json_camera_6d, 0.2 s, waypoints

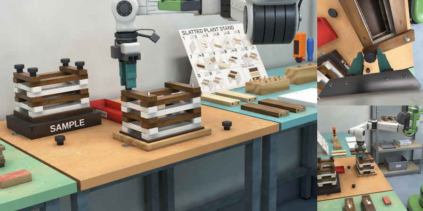R -92 -69 1594, 3 97 23, 43 20 -88, 38. Base. Camera 1280, -3 -97 -23
{"arm": {"position": [-0.092, -0.069, 1.594], "rotation": [0.904, -0.123, 0.408, 0.426, 0.199, -0.883], "gripper": 0.038}, "base": [0.000, 0.000, 0.000]}

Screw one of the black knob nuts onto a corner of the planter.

{"arm": {"position": [-0.091, -0.068, 1.594], "rotation": [0.588, -0.204, 0.783, 0.808, 0.114, -0.578], "gripper": 0.038}, "base": [0.000, 0.000, 0.000]}
